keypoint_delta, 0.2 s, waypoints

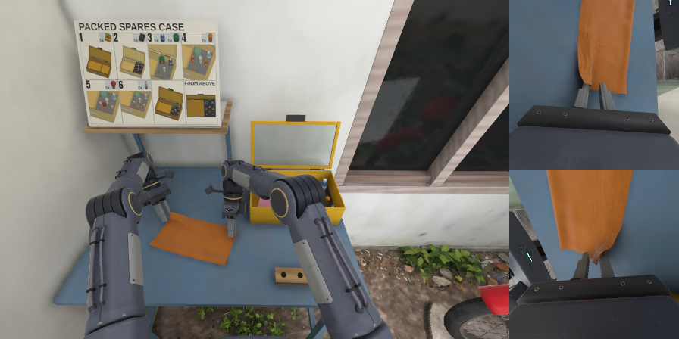R -80 669 423, -6 87 -49, 11 49 86, 19. L -331 671 487, 37 78 -50, -20 -46 -87, 19. Base. Head 0 41. Camera 696, 0 66 75, 100 0 0

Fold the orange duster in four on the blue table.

R500499507500498495501502503 L502495502500507509501504510 B500500500
